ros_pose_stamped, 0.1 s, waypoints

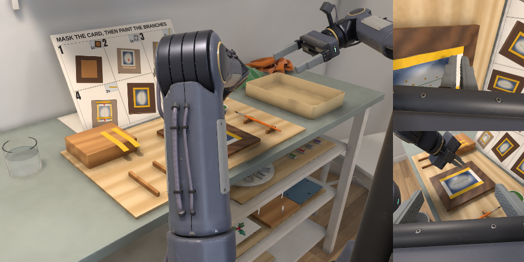R 529 -260 222, 11 91 -41, 99 -13 0, 110. L 570 13 69, 57 20 -79, 75 26 61, 6. Base. Camera -265 373 506, 81 -37 -45, -41 -91 3
right_pose: {position: {x: 0.5294, y: -0.2599, z: 0.2223}, orientation: {x: -0.629, y: -0.555, z: -0.408, w: 0.360}}
right_gripper: {position: 0.1100}
left_pose: {position: {x: 0.5696, y: 0.0130, z: 0.0692}, orientation: {x: 0.551, y: 0.770, z: 0.260, w: 0.186}}
left_gripper: {position: 0.0060}
base: {forward: 0.0000, left: 0.0000, turn_left: 0.000}

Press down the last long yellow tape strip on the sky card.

right_pose: {position: {x: 0.5293, y: -0.2601, z: 0.2223}, orientation: {x: -0.629, y: -0.555, z: -0.409, w: 0.358}}
left_pose: {position: {x: 0.6053, y: 0.0247, z: 0.0484}, orientation: {x: 0.551, y: 0.768, z: 0.264, w: 0.190}}
left_gripper: {position: 0.0080}
base: {forward: 0.0002, left: -0.0002, turn_left: -0.001}
